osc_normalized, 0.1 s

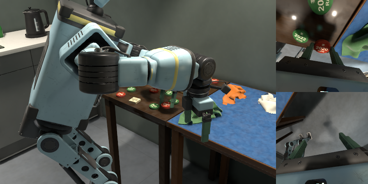R 336 -507 957, 0 0 -100, 0 -100 0, 110. L 412 -47 808, -22 -15 -96, 55 -84 0, 53. Base. Camera -29 -1198 1442, 23 88 -42, 96 -27 -4

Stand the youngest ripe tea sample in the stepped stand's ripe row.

[0.000, 0.000, 0.000, 0.000, 0.000, 0.000, -1.00, 0.107, 0.069, 0.061, 0.087, -0.138, -0.008, 0.24, 0.000, 0.000, 0.000]
